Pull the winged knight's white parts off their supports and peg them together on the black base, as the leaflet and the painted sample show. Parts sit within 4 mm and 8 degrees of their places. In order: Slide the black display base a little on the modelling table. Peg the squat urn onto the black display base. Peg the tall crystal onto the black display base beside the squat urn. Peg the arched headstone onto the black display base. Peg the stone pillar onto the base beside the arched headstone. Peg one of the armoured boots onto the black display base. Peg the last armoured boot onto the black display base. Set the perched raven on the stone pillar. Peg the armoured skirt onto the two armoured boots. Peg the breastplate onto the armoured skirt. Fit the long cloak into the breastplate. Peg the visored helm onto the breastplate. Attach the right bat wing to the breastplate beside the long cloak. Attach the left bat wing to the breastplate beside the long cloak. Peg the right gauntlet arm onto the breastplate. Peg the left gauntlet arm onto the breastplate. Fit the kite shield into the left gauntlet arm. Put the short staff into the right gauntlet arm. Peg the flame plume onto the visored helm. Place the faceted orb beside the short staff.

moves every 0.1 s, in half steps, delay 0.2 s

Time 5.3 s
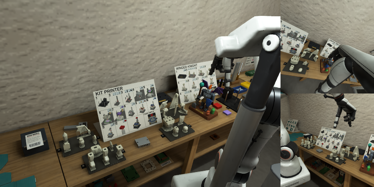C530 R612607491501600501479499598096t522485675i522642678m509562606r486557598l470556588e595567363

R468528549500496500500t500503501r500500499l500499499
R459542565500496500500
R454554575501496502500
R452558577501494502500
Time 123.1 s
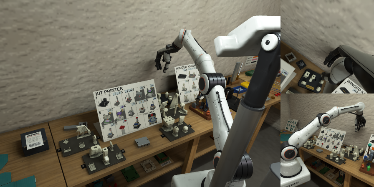C530 R546628574498600500445499583033t521539677i533593678m509593678r486557594l470555585e589596453

R477490427
R476502417500502500500
R470514407
R468524401
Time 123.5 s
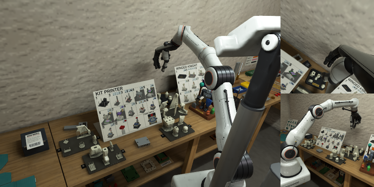C530 R542627560498600500445499584033t521539677i533593678m509593678r486557594l470555585e590580435

R468528401
R468530399
R468528399499502498500
R470528400
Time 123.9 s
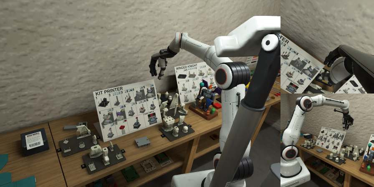C530 R533634536498600501446498584033t522539677i533593678m509593678r486557594l470555585e592570415

R468528401
R468528401
R466528402498502501500
R465528402
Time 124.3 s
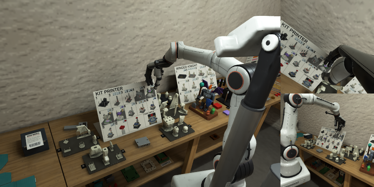C530 R526640515499600501447498585033t522539677i533593678m509593678r486557594l470555585e595565399

R461530403
R458530407497500499500
R454532408
R449532412
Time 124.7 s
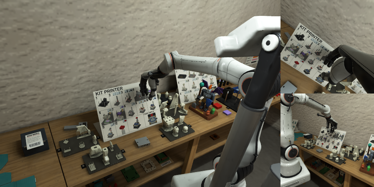C530 R516647494499600501448498585033t522539677i533593678m509593678r486557594l470555585e600564388

R446532415498500501500
R444532416498502501500
R441532419
R439534419
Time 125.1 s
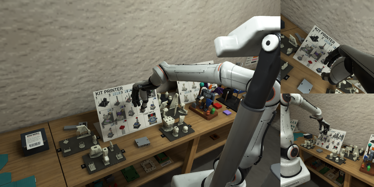C530 R506654478499600501448498585033t522539677i533593678m509593678r486557594l470555585e603564385

R437536420498500501500
R438534422
R438534422498502501500
R436534423
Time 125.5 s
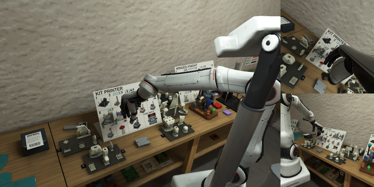C530 R490662458499600501449499586033t522539677i533593678m509593678r486557594l470555585e600564387

R436534423
R438534424
R441534425
R451530436
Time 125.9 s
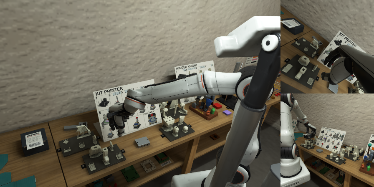C530 R475670441499600501449499586033t522539677i533593678m509593678r486557594l470555585e590565389

R460526450
R474520467
R485516480500500500500
hold
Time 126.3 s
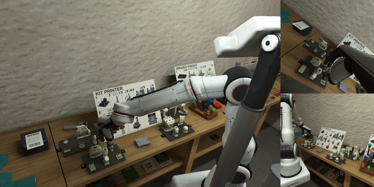C530 R467676431499600501449499586033t522539677i533593678m509593678r486557594l470555585e582566389

R501502497
hold
hold
hold
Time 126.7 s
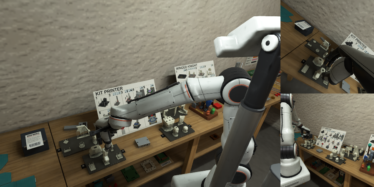C530 R467676431500600501449499586033t522539677i533593678m509593678r486557594l470555585e580567389

hold
hold
R503500501
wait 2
R503498501
hold
R503508501
R502524499
R502536499
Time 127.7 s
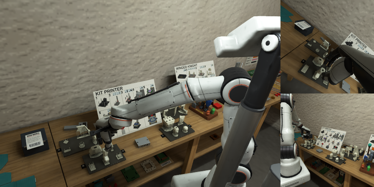C530 R467677431499600501449499586033t522539677i533593678m509593678r486557594l470555585e580567389

R500536500
R502526499
R502514499
hold
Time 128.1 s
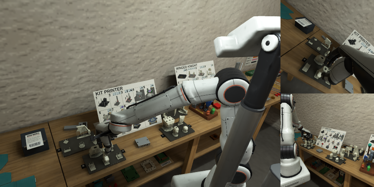C530 R467685431500600501449499586033t522539677i533593678m509593678r486557594l470555585e576568390

R503496501
Rt500504500i500498500m500497500
Rt500506500i500496500m500495500
Ri500496500m500494500
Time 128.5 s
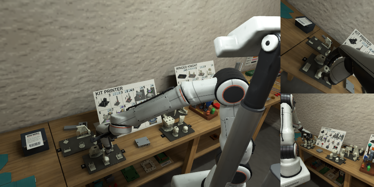C530 R467685431499600501449499586032t522540677i533593678m509593678r486557594l470555585e576568390

Rt500505500i500495500m500494500
Rt499500500i500495500m500494500
Ri500495500m500499500
Rt500506498i500499499m500497498
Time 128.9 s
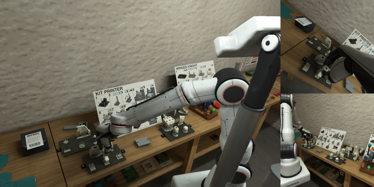C530 R467685431499600501449499586022t521544677i534587678m509586679r486557594l470555585e576568390

Rt502516496i499497499m499494497r500500497l500501497
Rt503523493i499493497m499490496r500500496l501500496
Rt502517495i499493498m499492497r500500496l501501496
Rt501515496r500500496l501501496
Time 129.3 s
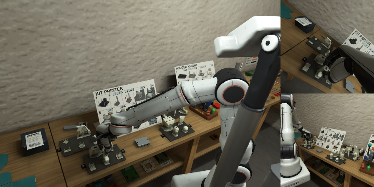C530 R467685431499600501449499586019t522547676i534587678m509586678r486557591l470556582e576568390

Rr500500496
Rr500501496l500501497
Rr500501496l500501497
hold
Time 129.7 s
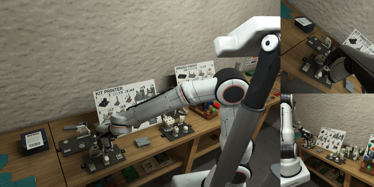C530 R467685431499600501449499586018t522547676i534587678m508586678r486558585l470557577e576568390

R502496499r499501496l500501497
R502484499
R502470499r499501497l500501497
R502462499
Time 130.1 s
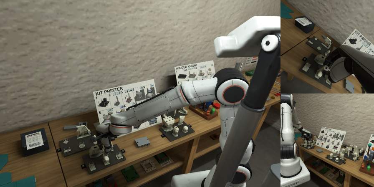C530 R467684431499600501449499586018t522547676i534587678m508586678r486559582l469559574e577568390

R502464499m500492497r500502499
R503476501
hold
hold
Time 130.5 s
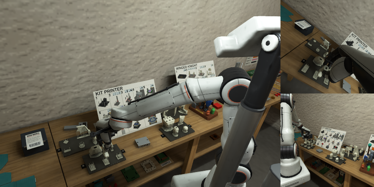C530 R467677431499600501449499586018t522547676i534587678m508586678r486560580l469559572e580567389

hold
R525492504
R549484509
R579482513
R597486518498498501500
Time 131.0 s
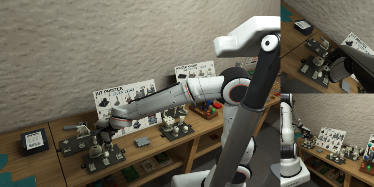C530 R472675432499600501449499586018t522547676i534587678m508586678r486560580l469559572e585566389

R606490521t500516495i498492497r499501499
R610492524t501518494i498490497m500491496
R608492531501498497500t501520494m500489496
R606490544t502521493i498489496m500489495
